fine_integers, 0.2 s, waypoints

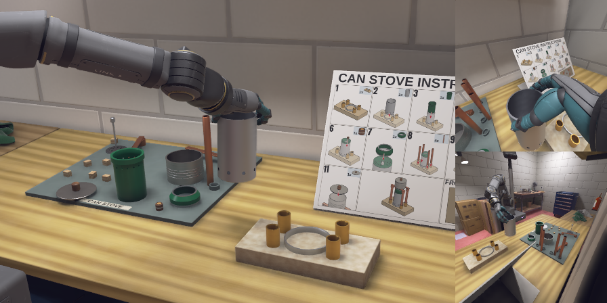R 514 -334 237, 59 44 -68, 56 -83 -5, 68, tips 13 -1 105, 18 79 106, 3 79 106. Base. Camera -417 -787 573, 83 43 -36, 44 -90 -5
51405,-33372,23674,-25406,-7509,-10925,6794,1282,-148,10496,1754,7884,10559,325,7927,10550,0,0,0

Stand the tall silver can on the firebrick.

48710,-40755,22510,-25673,-7207,-11389,5300,1305,1128,10597,1713,6951,10636,342,7378,10541,-7,-14,-2
